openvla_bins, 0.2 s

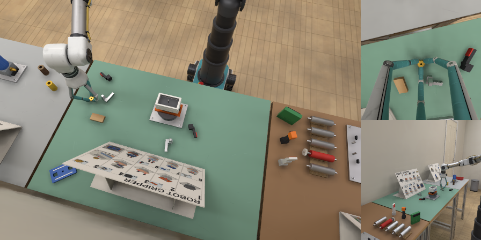R -413 -100 970, -2 39 92, 84 -50 23, 16, tips 0 -13 199, 13 7 199, -13 7 199. Base. Camera 875, 2 -39 -92

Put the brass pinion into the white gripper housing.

128 128 128 128 128 128 1 128 128 128 128 129 129 128 128 128 128 128 128
